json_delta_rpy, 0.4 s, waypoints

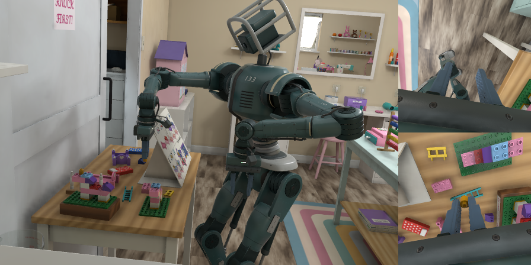R 503 -38 180, 0 0 -100, 52 86 0, 14. L 304 324 153, -1 1 -100, 85 -53 -1, 42. Base. Camera 1020 1299 638, -47 -85 -24, -88 47 8

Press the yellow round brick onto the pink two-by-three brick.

{"right": {"position": {"x": 8.5, "y": 96.9, "z": -34.8}, "rotation": {"roll": 0.1, "pitch": 0.1, "yaw": 0.5}, "grip": 0.00}, "base": {"forward": 0.0, "left": -0.1, "turn_left": 0.0}}
